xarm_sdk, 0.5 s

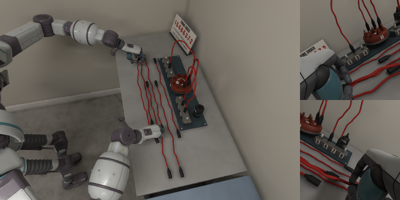R 684 -337 869, 23 3 -97, 95 -23 21, 0, tips 23 46 132, 27 71 135, 9 56 78. L 835 189 877, 17 -14 -98, -92 32 -21, 0, tips 23 -46 133, 28 -70 135, 9 -56 78. Base. Camera 491 -655 1835, 24 47 -85, 89 -46 0
right.set_servo_cartesian([683.6, -337.3, 869.3, 167.6, -4.4, 77.6])
right.set_gripper_position(0)
right.move_thumb(23.1, 46.2, 132.4)
right.move_index(27.0, 71.3, 135.2)
right.move_middle(8.9, 55.7, 78.1)
left.set_servo_cartesian([835.0, 188.6, 877.1, -168.0, -4.4, -110.1])
left.set_gripper_position(0)
left.move_thumb(22.9, -45.7, 132.6)
left.move_index(28.5, -69.8, 135.3)
left.move_middle(8.7, -56.2, 77.8)
base.move(0.0, 0.0, 0.0)

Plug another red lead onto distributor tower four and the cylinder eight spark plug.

right.set_servo_cartesian([715.5, -379.4, 909.9, 158.3, -29.7, 75.1])
right.set_gripper_position(3)
right.move_thumb(26.6, 59.2, 126.4)
right.move_index(30.0, 58.0, 127.8)
right.move_middle(8.9, 55.7, 78.0)
left.set_servo_cartesian([847.0, 102.6, 920.7, -159.9, -29.3, -105.7])
left.move_thumb(25.9, -58.7, 126.6)
left.move_index(29.6, -56.7, 128.3)
left.move_middle(8.7, -56.2, 78.9)
base.move(0.0, 0.1, 0.0)
